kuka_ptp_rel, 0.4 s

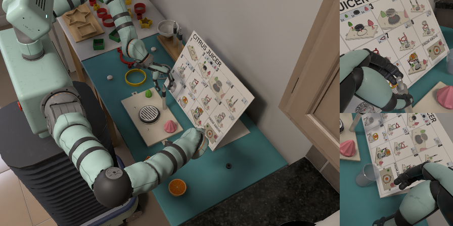R joints -12 106 0 113 132 -40 -25, 392 -397 992, 0 1 -100, 76 65 0, 65, tips 12 0 104, 17 78 106, 4 78 105. L joints 103 35 -110 110 34 -37 148, 436 -81 956, -15 -51 -85, -96 29 0, 28, tips 13 -19 104, 18 -60 106, 3 -60 105. Torso joints 282. Base. Camera 33 -878 1999, 28 52 -81, 88 -48 -1

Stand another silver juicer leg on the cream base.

R: PTP_REL {A1 1.88, A2 -0.41, A3 -1.84, A4 0.10, A5 -0.68, A6 -0.19, A7 0.51}
R: GRIP(65.2)
L: PTP_REL {A1 13.21, A2 -9.36, A3 -5.29, A4 -1.02, A5 21.96, A6 -10.51, A7 -1.23}
L: GRIP(28.4)
SET_torso({t1 1.4})
